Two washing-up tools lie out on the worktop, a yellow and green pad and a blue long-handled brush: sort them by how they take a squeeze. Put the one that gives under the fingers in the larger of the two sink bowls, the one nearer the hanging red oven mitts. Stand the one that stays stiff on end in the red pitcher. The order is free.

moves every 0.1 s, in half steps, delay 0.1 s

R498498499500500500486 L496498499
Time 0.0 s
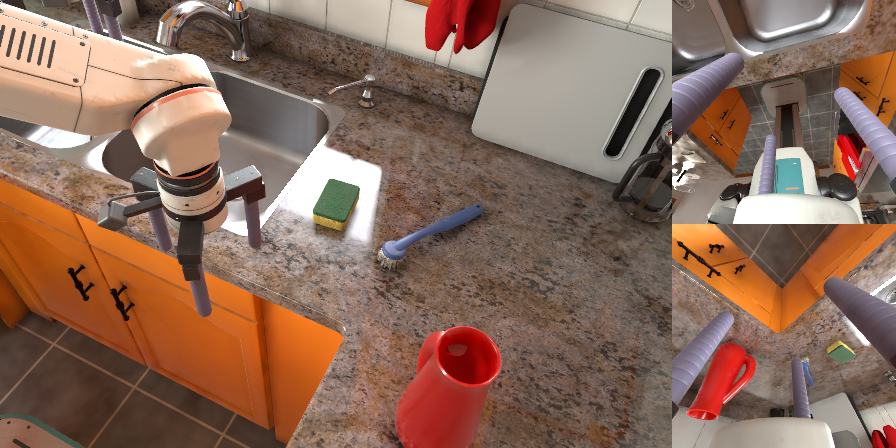C550 R467647351500600500410500544116e377548330 L414625431500600500590500456116e322565395

R506504515502496500500
R519514536501490498500 L498498499
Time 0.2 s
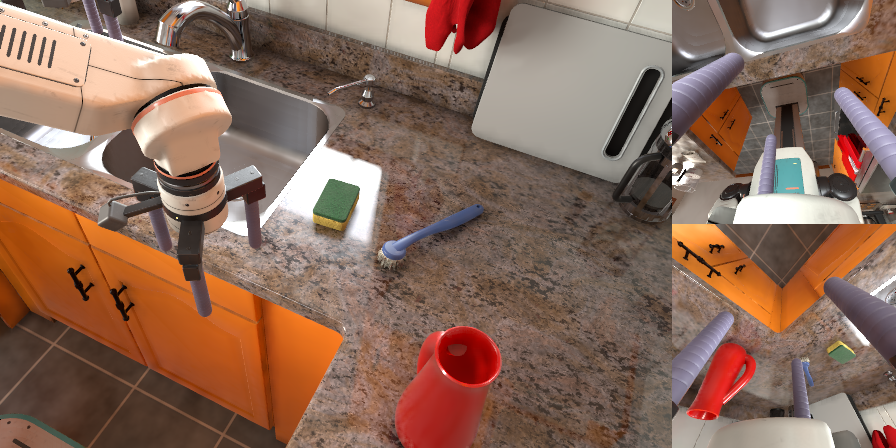C550 R467647352500600500410500544116e377548330 L414625431500600500590500456116e322565395

R533522560503484497500
R544524576505482497500e564510532
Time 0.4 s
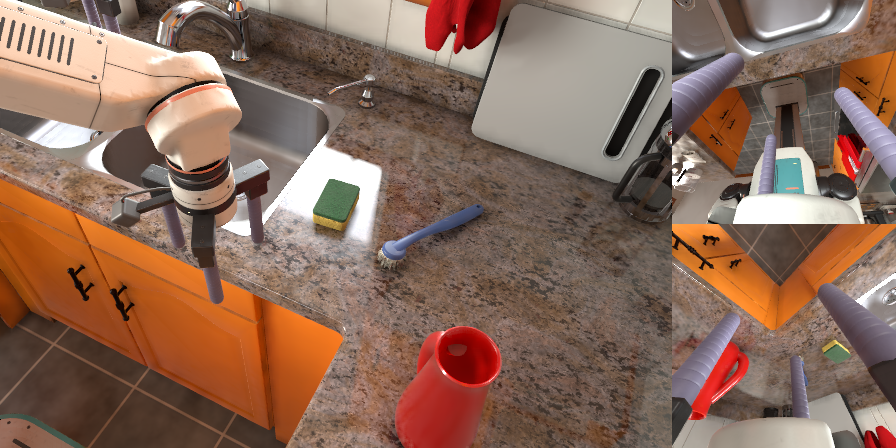C550 R471650359501600501407500538102e383548333 L414625431500600500590500456116e322565395

R549524582505480497500e567516537
R550524584505478497500e569520536
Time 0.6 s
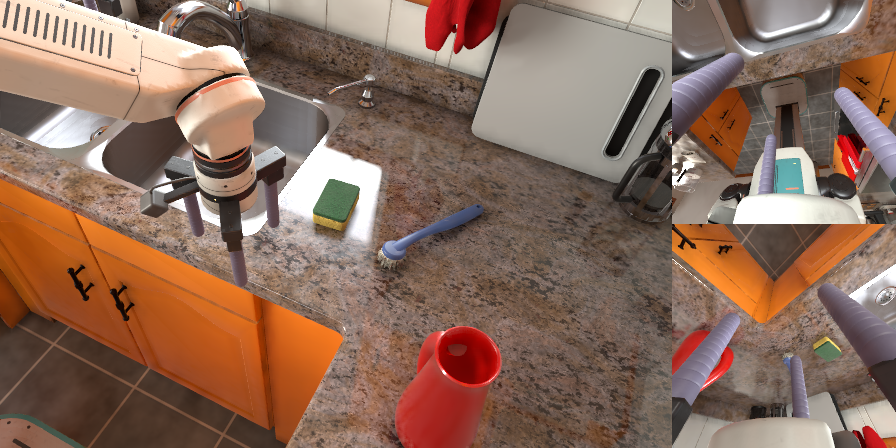C550 R476653366501600503405500533102e387549335 L414626431500600500590500456116e322565395

R549522582507478496500e568524534
R548520585507478496500e566526535
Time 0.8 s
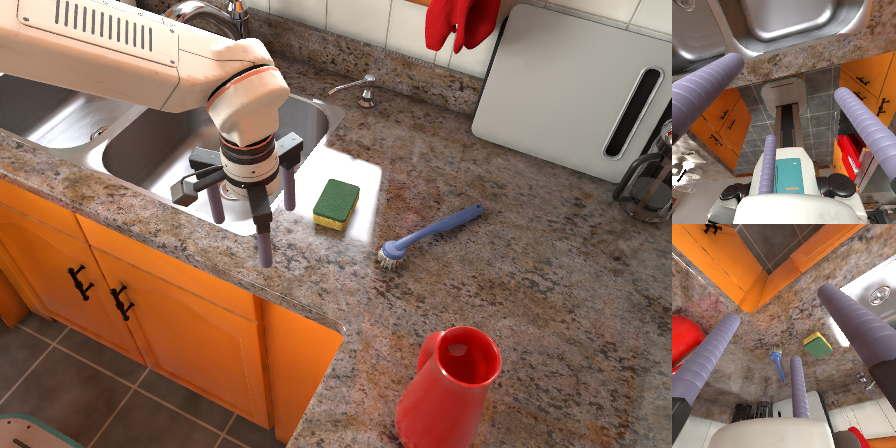C550 R483656378502600505403501522102e398552340 L414626431500600500590500456116e322565395

R548520585507478496500e566530535
R550522584507480496500
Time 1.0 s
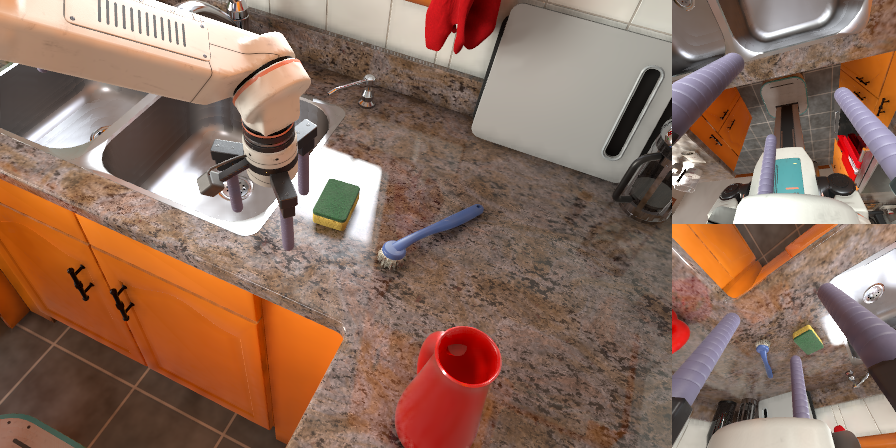C550 R489659387502600507401501514102e405555344 L414625431500600500590500456116e321565395

R550526584507480496500
R549528582507478494500
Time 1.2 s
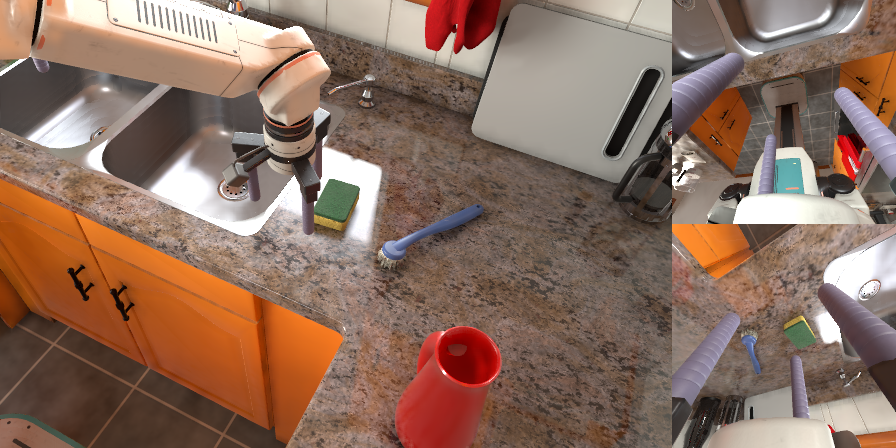C550 R495662396502600510400502506102e413560347 L414625431500600500590500456116e321565395

R547532581507478494500e562552540
R545538580507478496500e560560543
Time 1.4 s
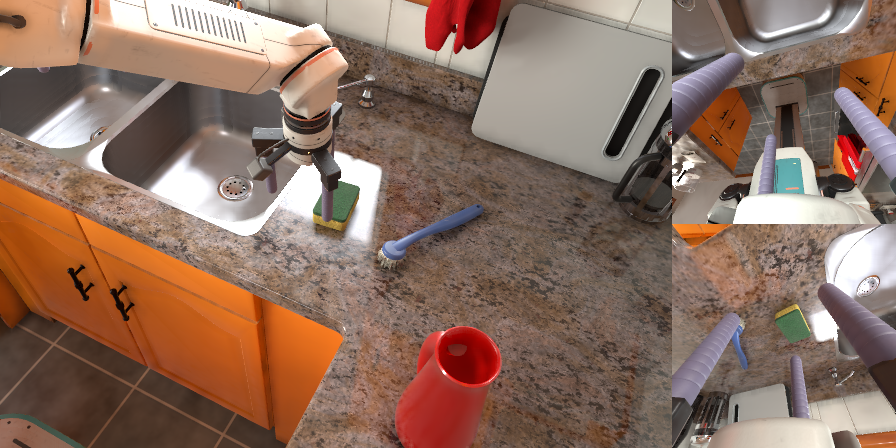C550 R500666406503599512400503498102e419565351 L414625431500600500590500456116e321565395

R542546576507480496500
R538554571507480496500
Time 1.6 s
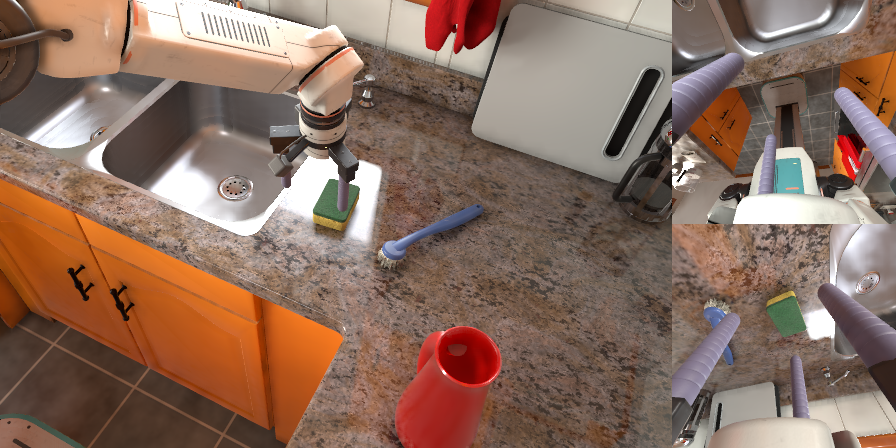C550 R504670412502599513400504492102e423568354 L414625431500600500590500456116e321565395

R528550555505484497500
R517540537
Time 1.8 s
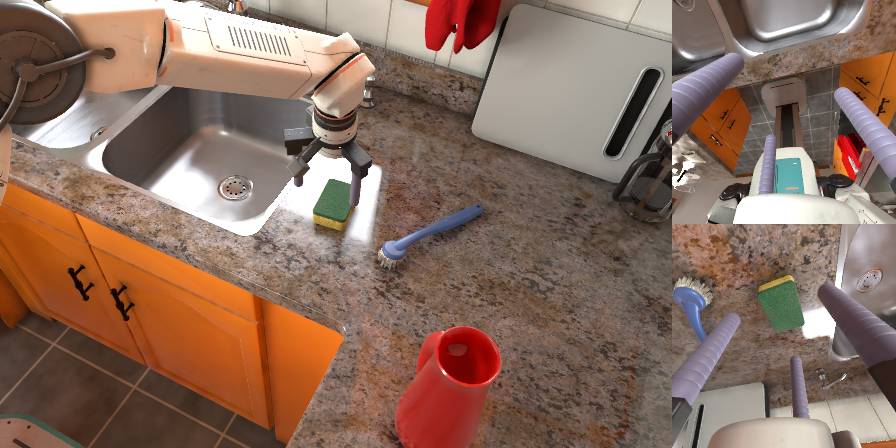C550 R509678421502599515401505484102e431578358 L414626431500600500590500456116e321565395

R507524521503498497500
hold
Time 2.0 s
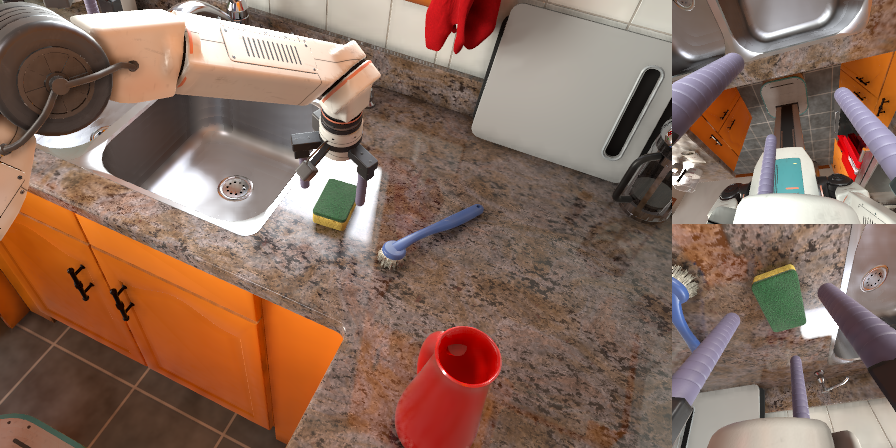C550 R511681423502599516402505483102e433581360 L414626431500600500590500456116e321565395

hold
R498496499
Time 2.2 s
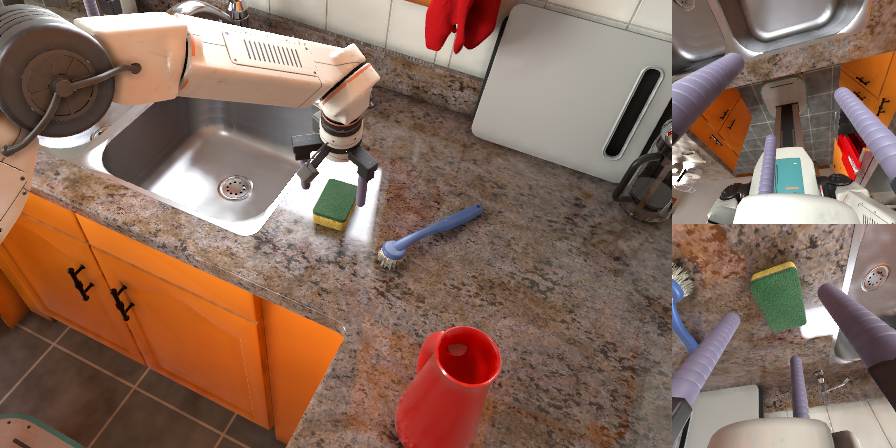C550 R510681423503599517402506483102e433581360 L414625431500600500590500456116e321565395

hold
R499514502
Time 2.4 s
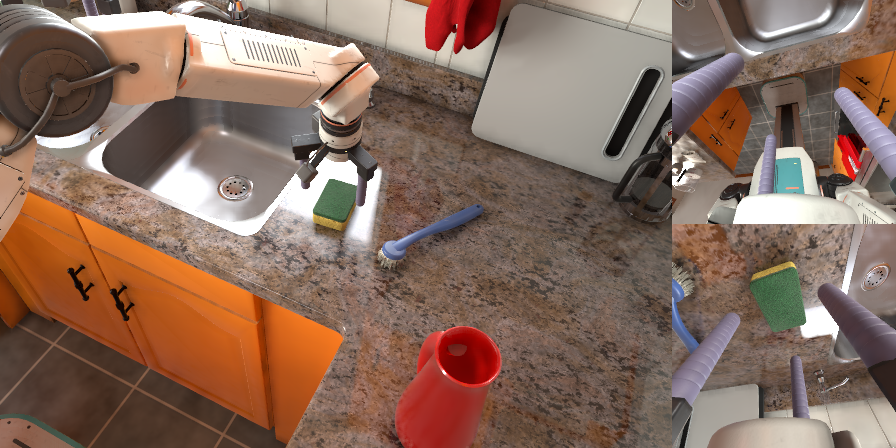C550 R510681423503599517402506483102e433581360 L414625431500600500590500456116e321565395

R500536506500498498500
R500552508
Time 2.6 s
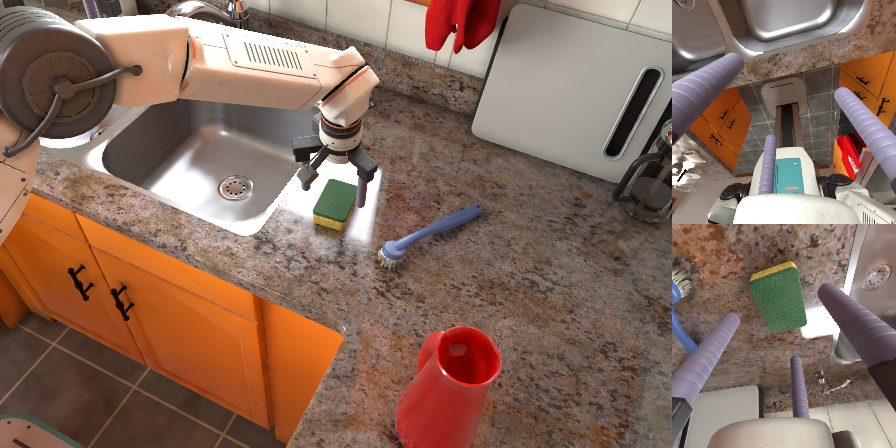C550 R511685424503599517402506482102e434583361 L414625431500600500590500456116e321565395

R500554510500498500500
R498546507
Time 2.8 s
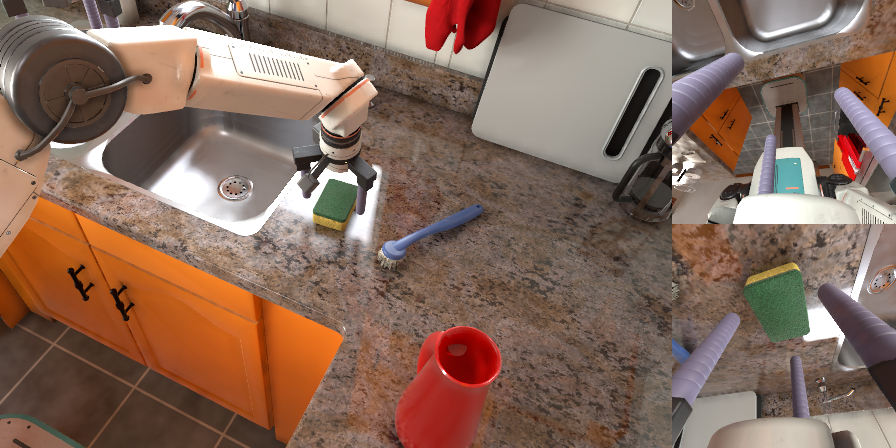C550 R511690425503599516402506482102e435585362 L414625431500600500590500456116e321565395

R499532502
R498516500
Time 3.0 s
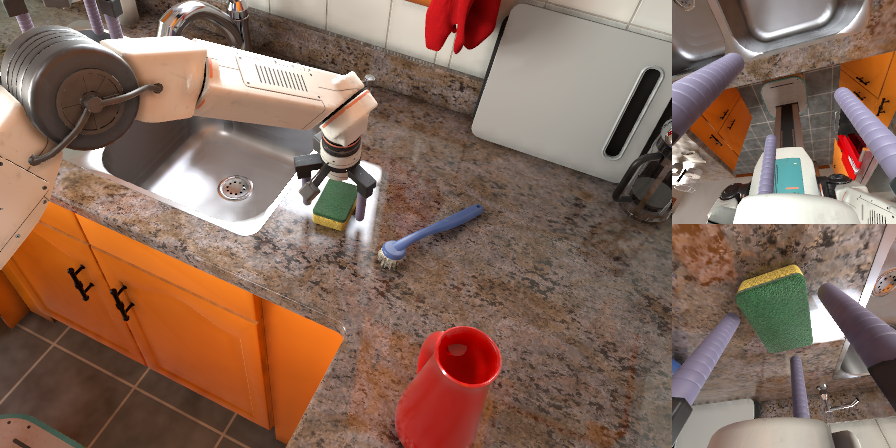C550 R511696426503599516402506481102e437589364 L414626431500600500590500456116e321565395

hold
hold
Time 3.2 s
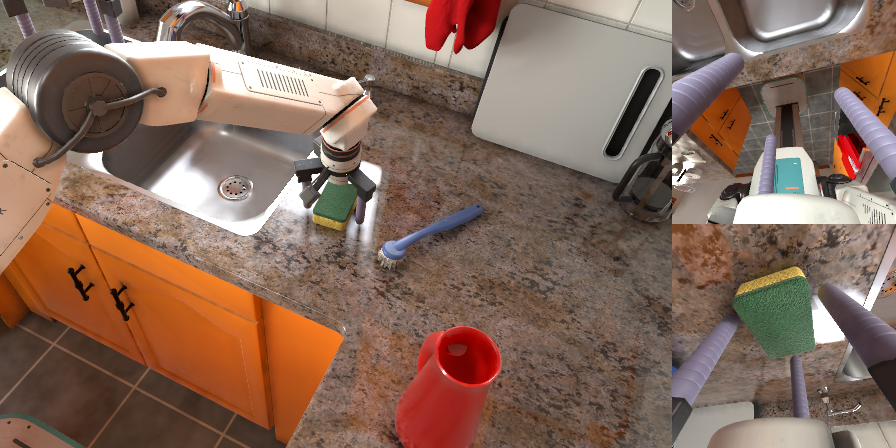C550 R511697426503599516402506481102e437589364 L414625431500600500590500456116e321565395

R496496499500500498460
R498498499500500500460
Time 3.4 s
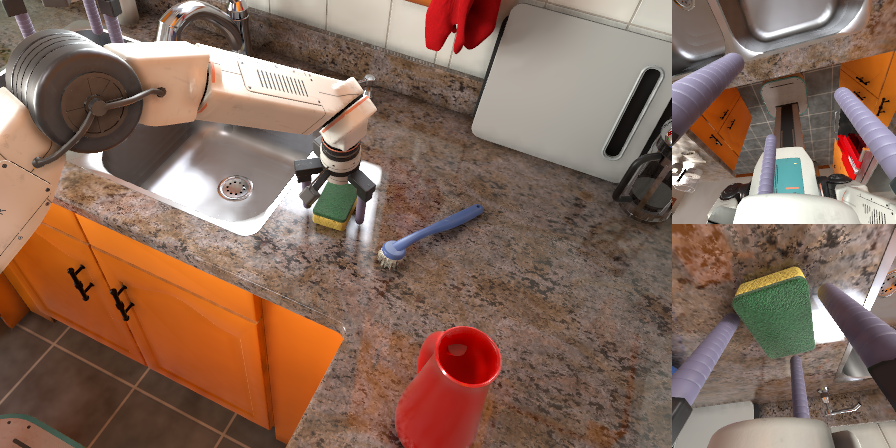C550 R511697426503599516402506481102e437589364 L414625431500600500590500456116e321565395

R498498499500500500460
R498498499500500500480
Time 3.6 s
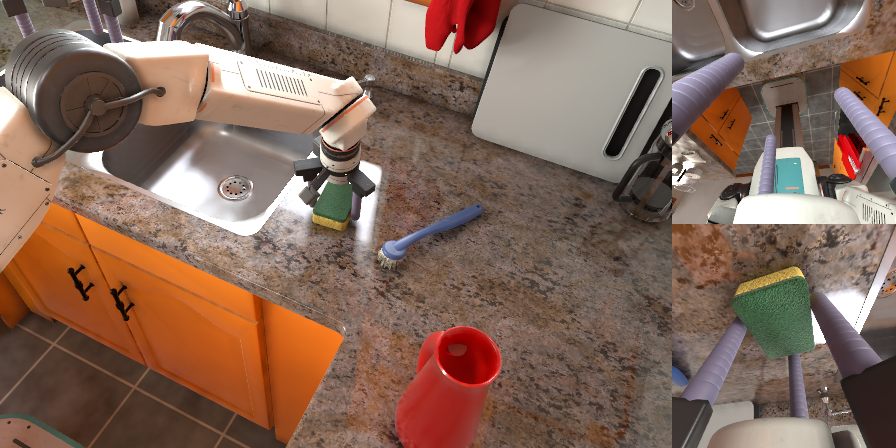C550 R511697426503599516402506481063e437589364 L414625431500600500590500456116e321565395

hold
hold
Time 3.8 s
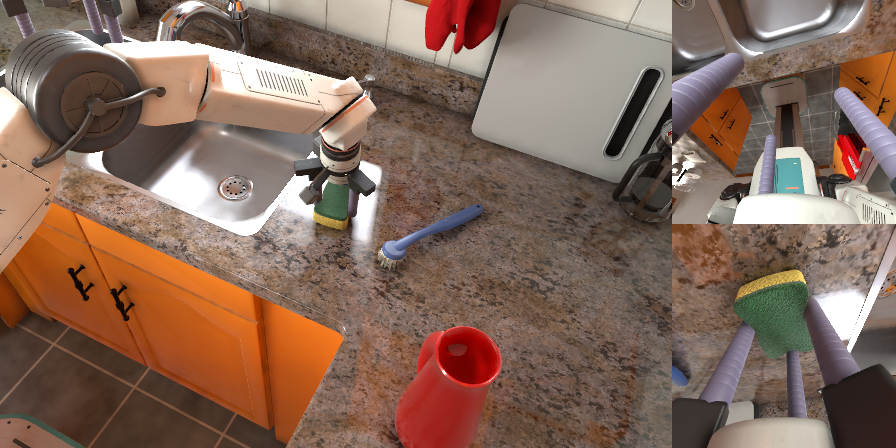C550 R511697426503599516402506481062e437590364 L414625431500600500590500456116e321565395

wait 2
R496496499
hold
R496496499
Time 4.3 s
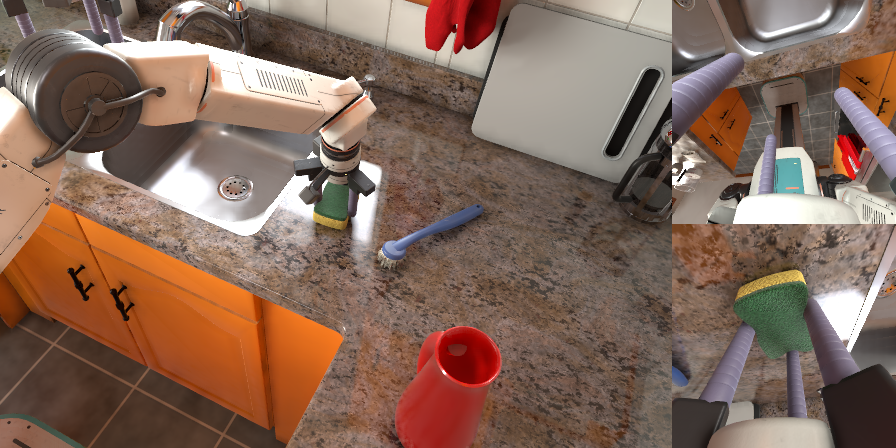C550 R511697426503599516402506481062e437589364 L414625431500600500590500456116e321565395

hold
hold
R496492499e496508509
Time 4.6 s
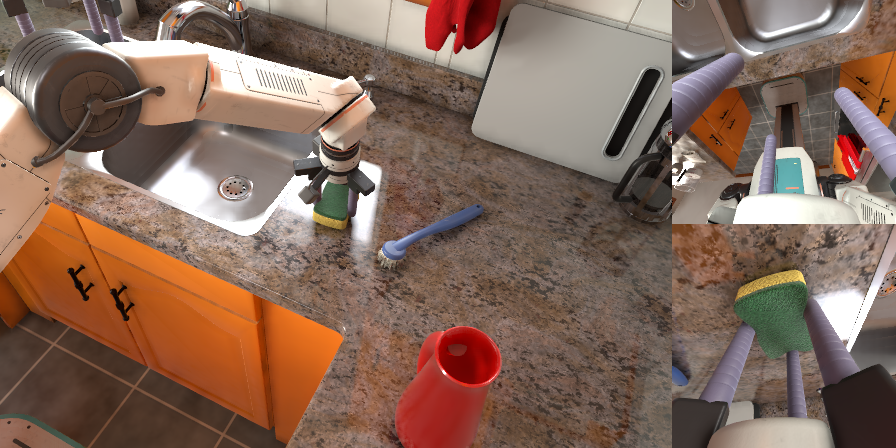C550 R511696426503599516402506481062e437589364 L414625431500600500590500456116e321565395

R490468502
R484440508500498500500
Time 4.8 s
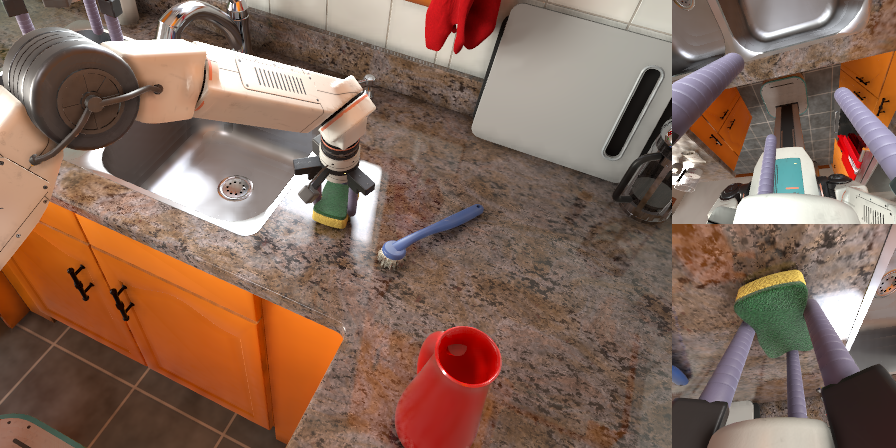C550 R511695426503599516402506481062e436589364 L414625431500600500590500456116e321565395

R467418516500488500500
R453412526500478500500
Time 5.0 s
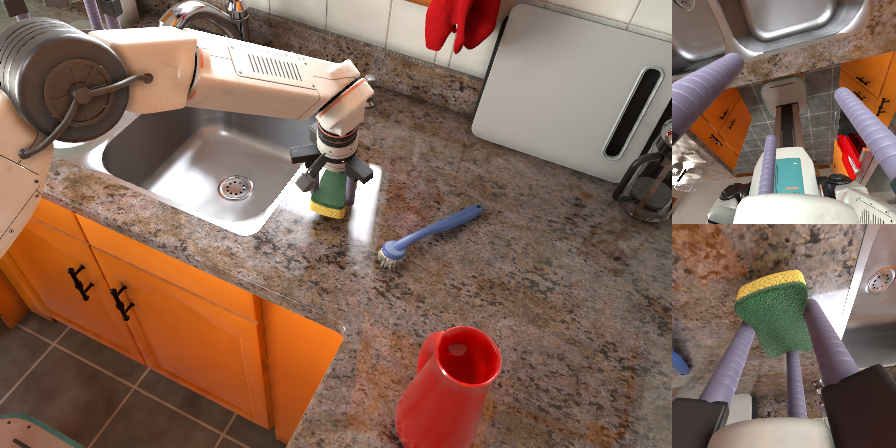C550 R509688428503599516402506480062e434586364 L414625431500600500590500456116e321564395

R441420535500470500500
R428434543500466500500
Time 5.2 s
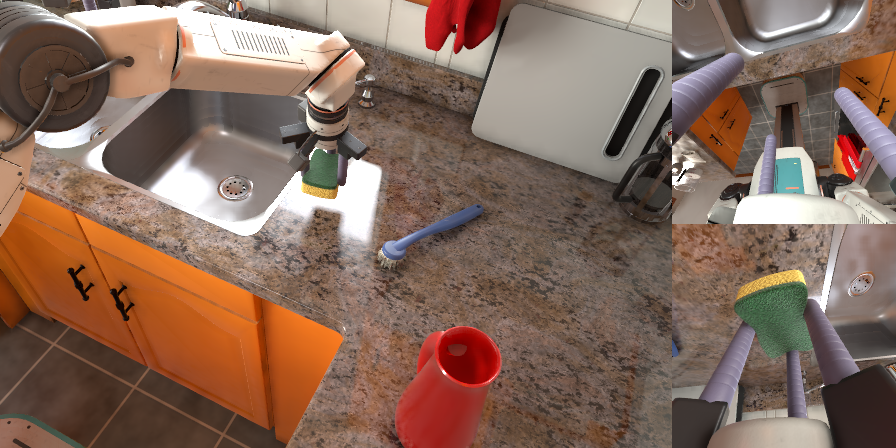C550 R501676432501599517406506467062e429580362 L414625431500600500590500456116e321564395

R419452549500464500500e468490512
R414468552500464500500
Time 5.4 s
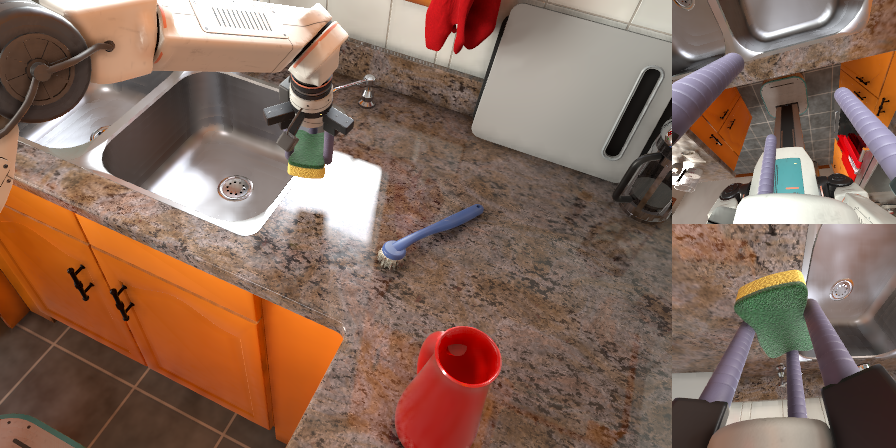C550 R493671438499599517411507454062e425577362 L414625431500600500590500456116e321565395

R410490553500464500500
R412510553500464500500
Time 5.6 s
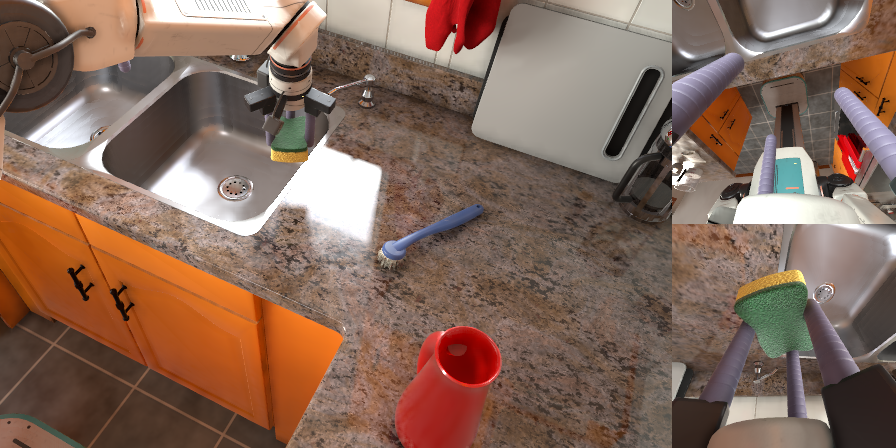C550 R483670444497599516419507442062e422576364 L414625431500600500590500456116e321565395

R418536549500464500500
R423552546500464502500
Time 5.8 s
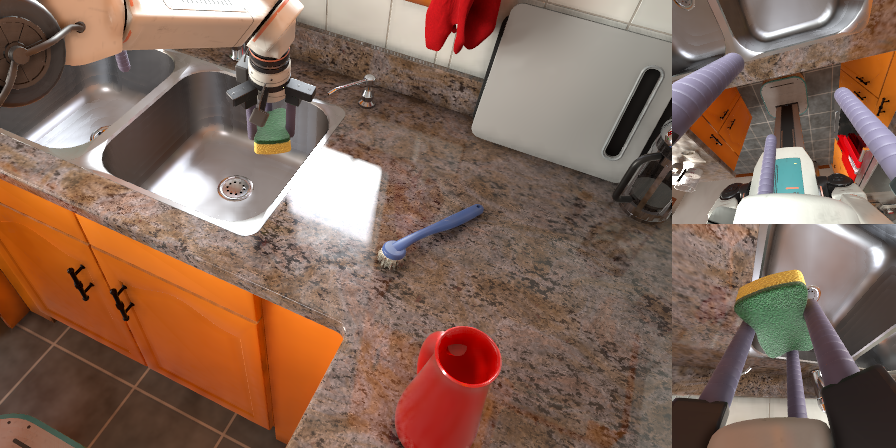C550 R476672449495599516425507434062e420577365 L414625431500600500590500456116e321565395

R433568537500464502500e495542538
R442578533500464500500
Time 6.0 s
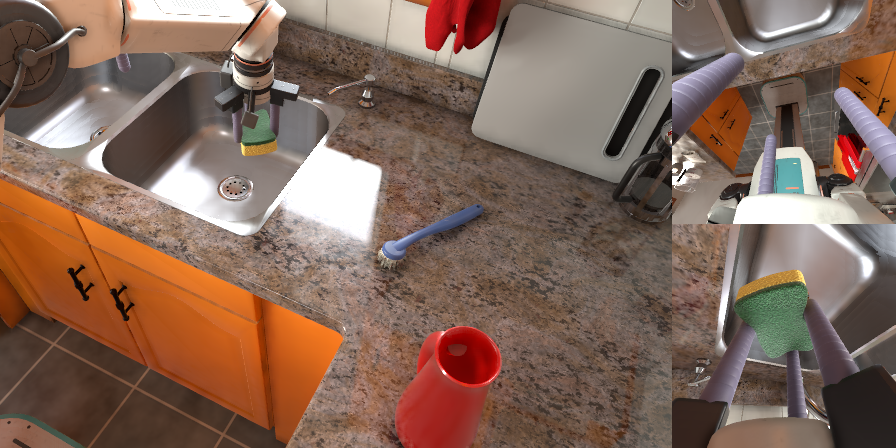C550 R468679454492599515435506424062e419580368 L414625431500600500590500456116e321565395

R449586527500464500500
R460590520502464500500
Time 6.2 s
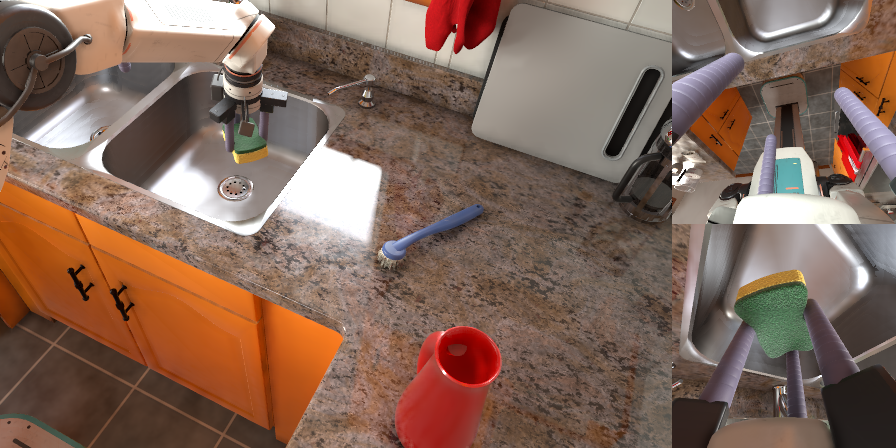C550 R461691458490599512450506414062e419587374 L414625431500600500590500456116e321565395

R467594516502464500500
R472596513502466500500
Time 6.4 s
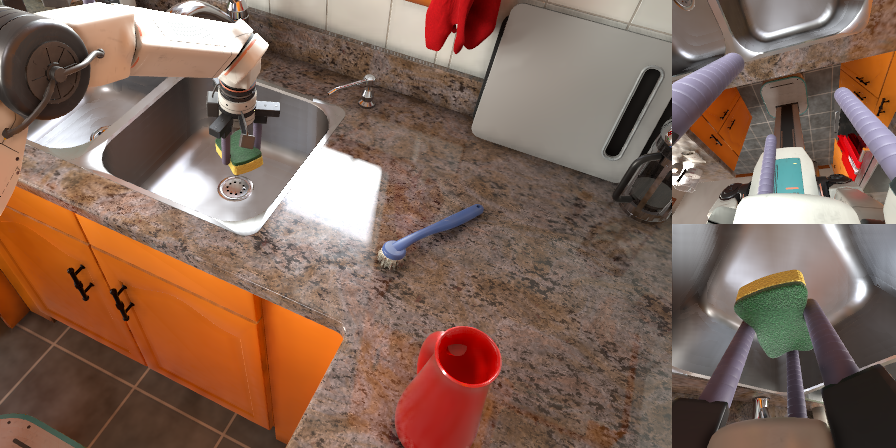C550 R458702460488599511462506408062e420593377 L414625431500600500590500456116e321565395

R478600510500466500500e514578530
R481600507500466500500e514584530
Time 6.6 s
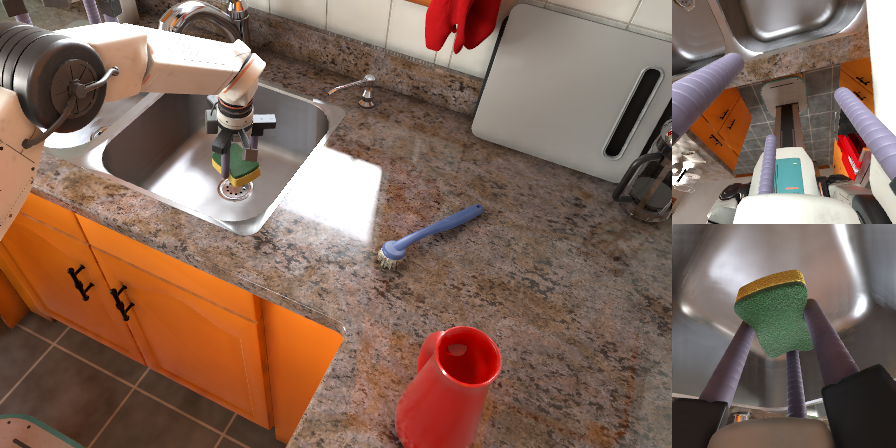C550 R456713461487599509475506403062e422601380 L414625431500600500590500456116e321565395

R485600506502476500500e513584526
R488598503502488500500e510582522
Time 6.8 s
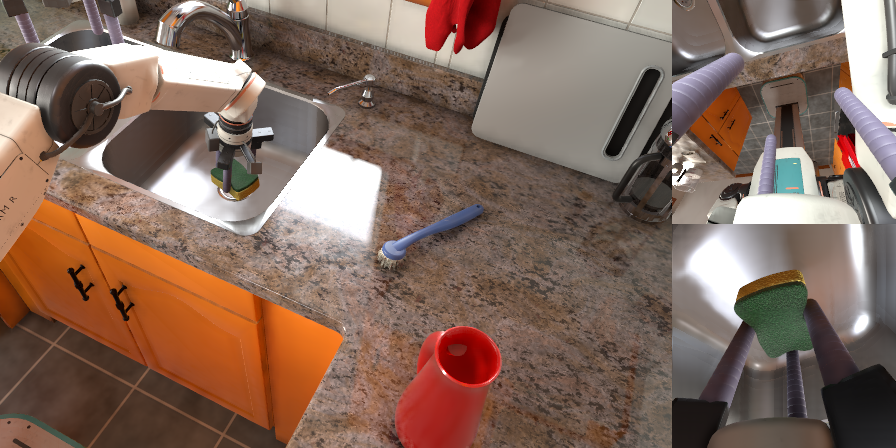C550 R454725462486599508485506401062e423609383 L414625431500600500590500456116e321565395

R492586502e506576517
R496570501
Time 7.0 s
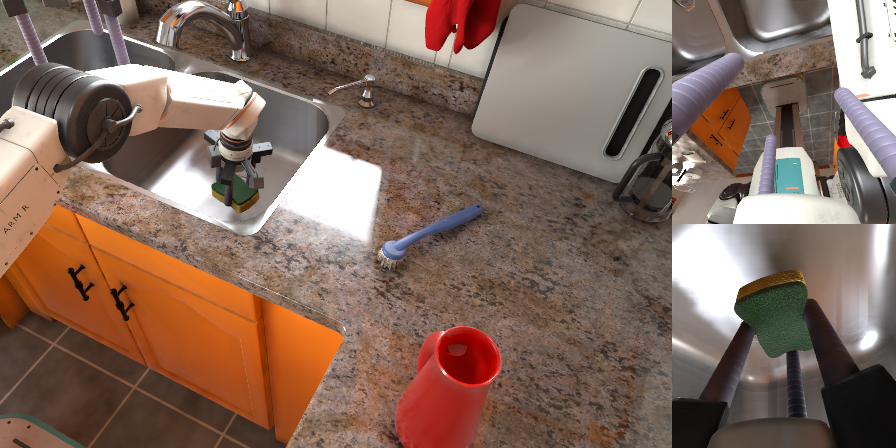C550 R453735463485599507487506401062e424617385 L414625431500600500590500456116e321564395

R498550499502500500500
R497532497502500500530
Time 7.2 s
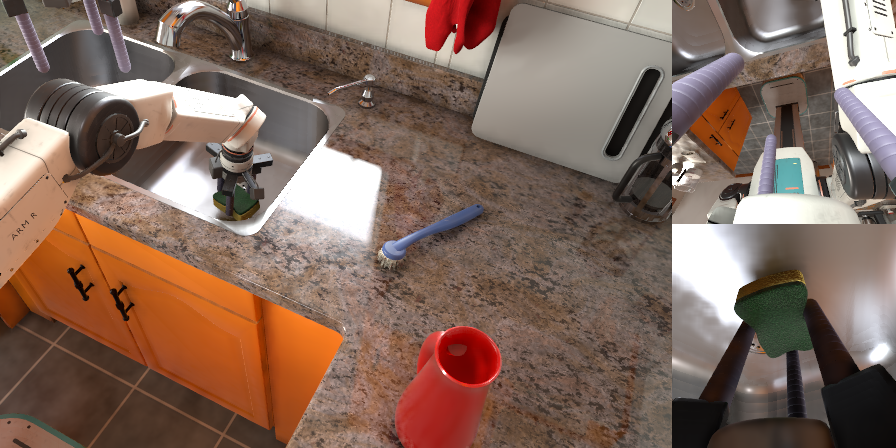C550 R453742463485599508487506401062e425622385 L414625431500600500590500456116e321564395

R498514499
hold
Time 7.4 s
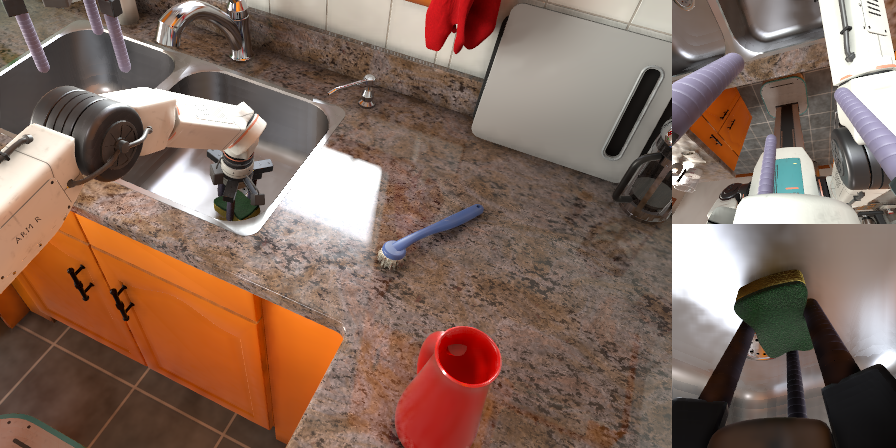C550 R453744463485599508487506401082e425624386 L414625431500600500590500456116e321564395

hold
hold
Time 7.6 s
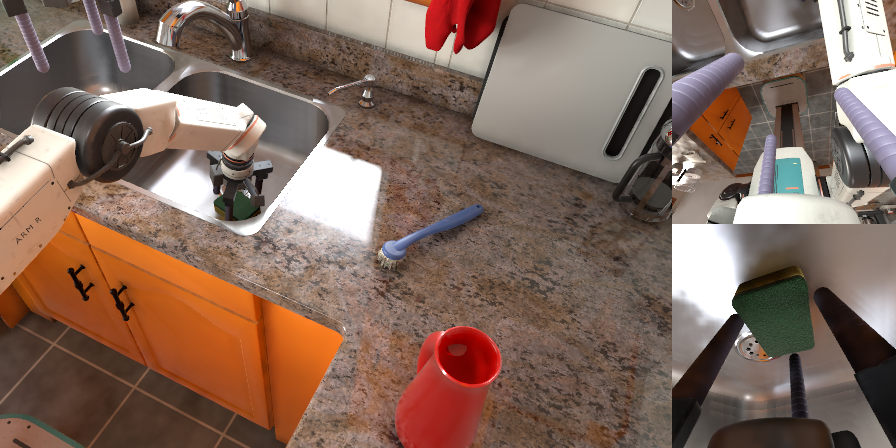C550 R453744463485599508487506401092e425624386 L414625431500600500590500456116e321564395

hold
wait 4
R499466496500504498500
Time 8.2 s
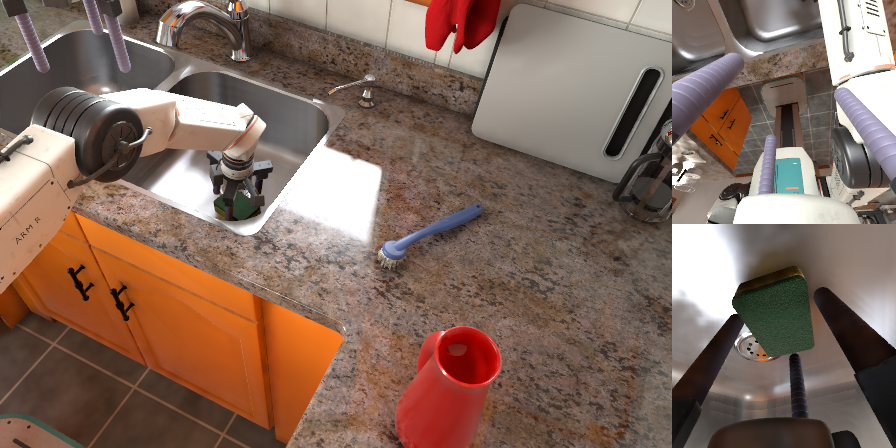C550 R453744463485599508487506401092e425624386 L414625431500600500590500456116e321565395

R501434496498510499500
R505408495498514499500
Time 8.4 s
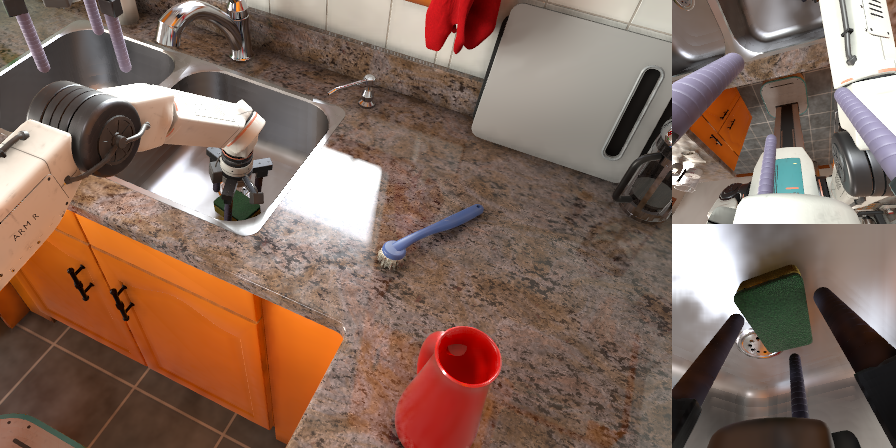C550 R454739463486599508485506401092e424621385 L414626431500600500590500456116e321565395

R506400490498516499500
R511394487497518497500e483438490
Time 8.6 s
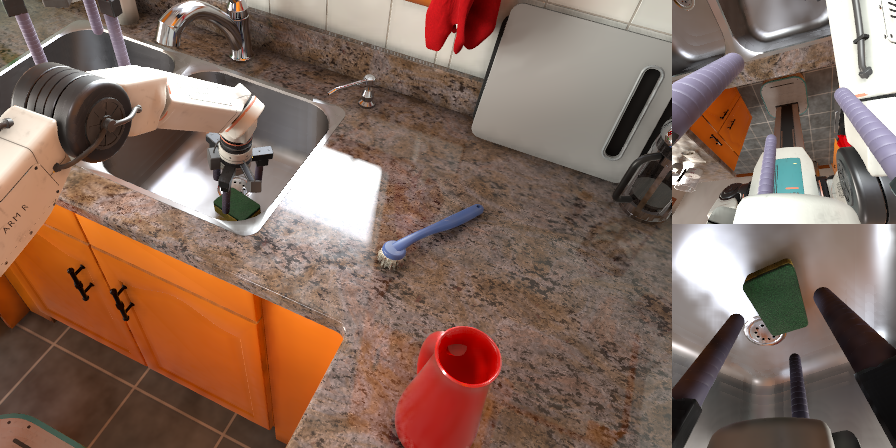C550 R454729462487599508479506402092e424613384 L414625431500600500590500456116e321564395

R516398482495518497476
R521400476496516499500
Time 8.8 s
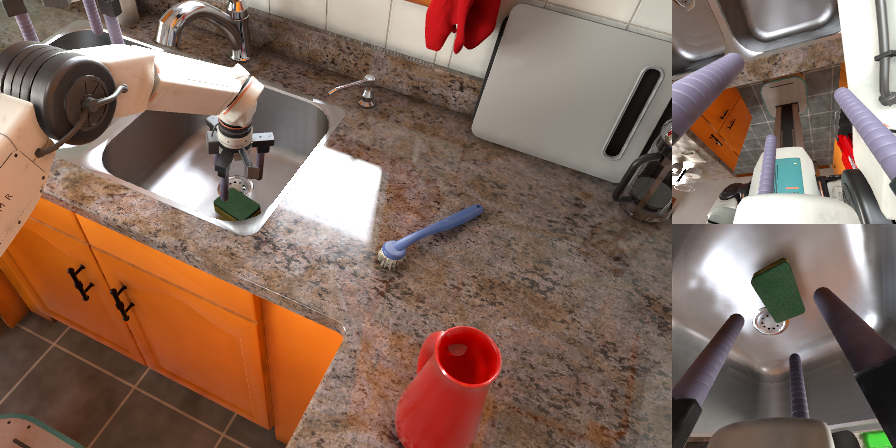C550 R456718460489599508472505404092e421605382 L414625431500600500590500456116e321565395

R528402470496516499500
R534406465495518497500
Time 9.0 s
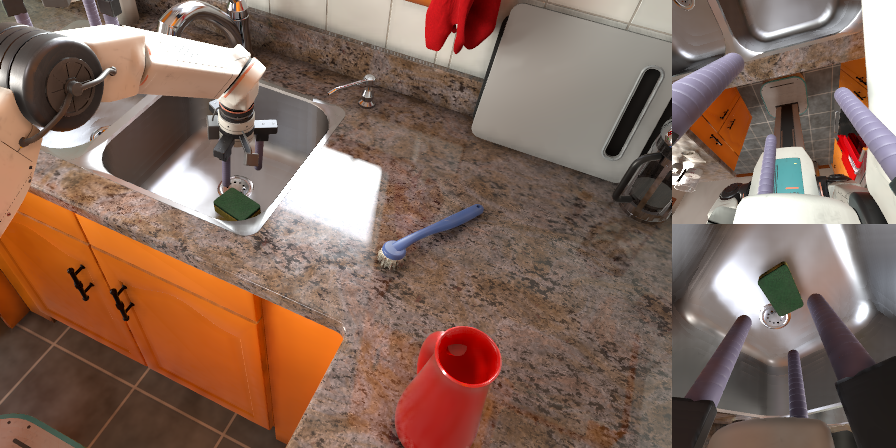C550 R460704457490599508464504407068e420594377 L414625431500600500590500456116e321565395

R539412459495518497500
R545418456498516499500e504464474
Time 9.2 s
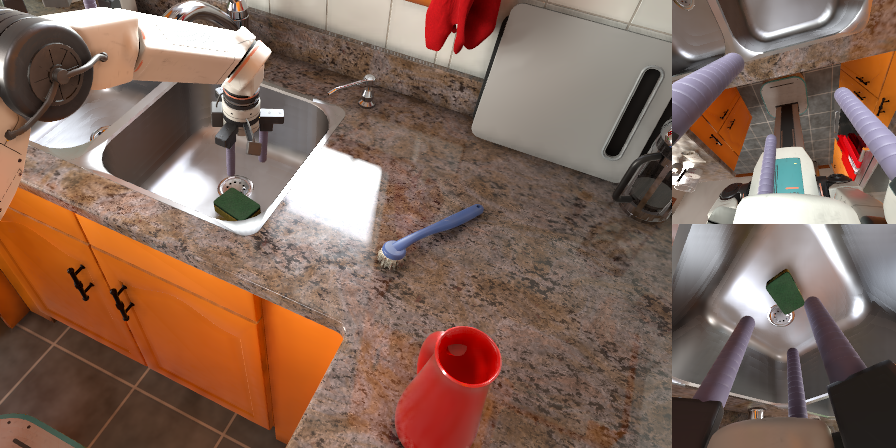C550 R463697454492599507459503409068e420590376 L414625431500600500590500456116e321565395

R549424451498516499500
R554430445495518497500
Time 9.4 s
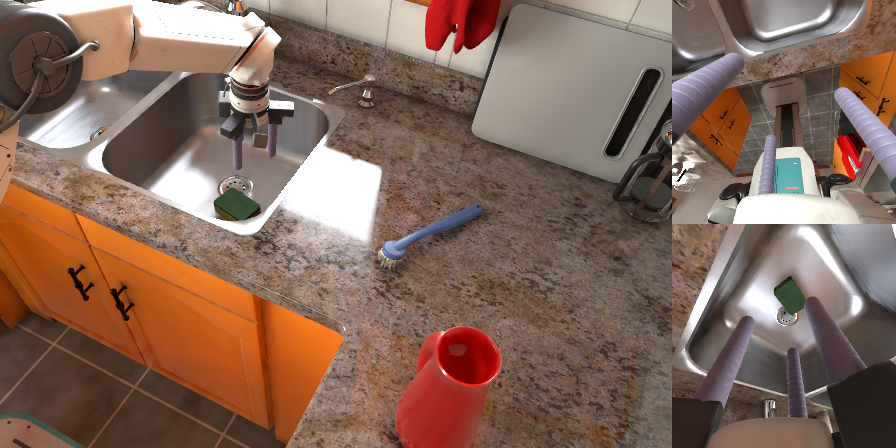C550 R470686447493600507452503412068e420583370 L414625431500600500590500456116e321565395

R560438442495518497500
R565448438496516499500
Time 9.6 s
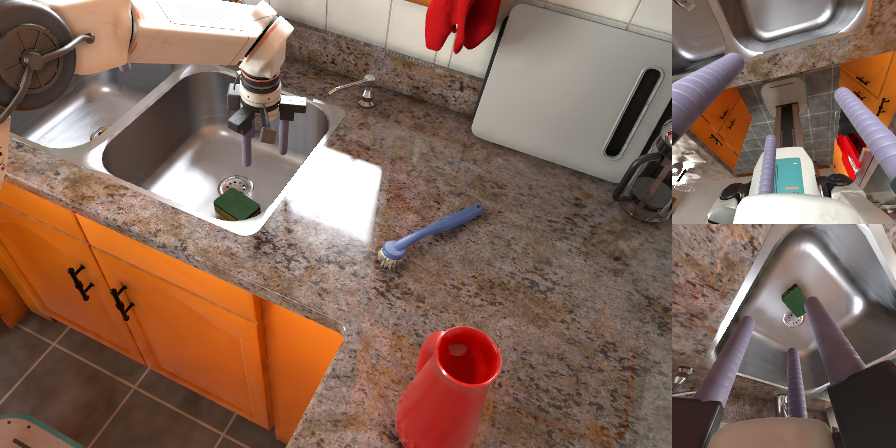C550 R477679441494600506446502416068e422579366 L414625431500600500590500456116e321565395

R566456434496516499500
R569464431497518497500e523492478
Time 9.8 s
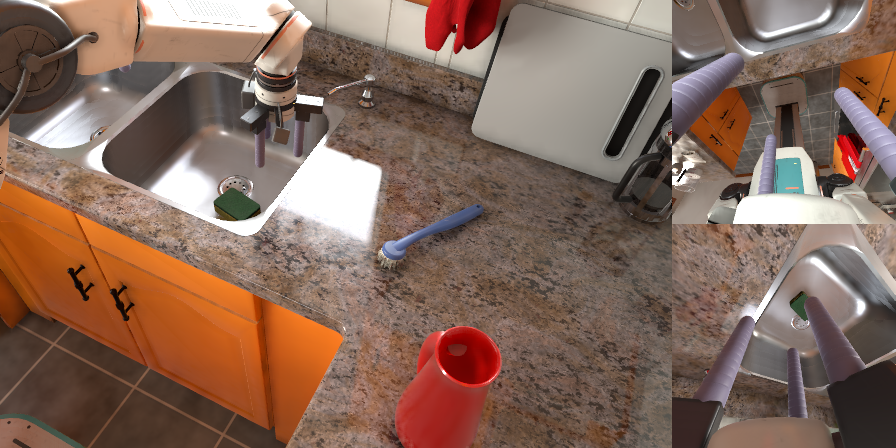C550 R483676435495600505442501418068e423578364 L414625431500600500590500456116e321565395

R569470431497518497500e522496480
R571478431495516497500
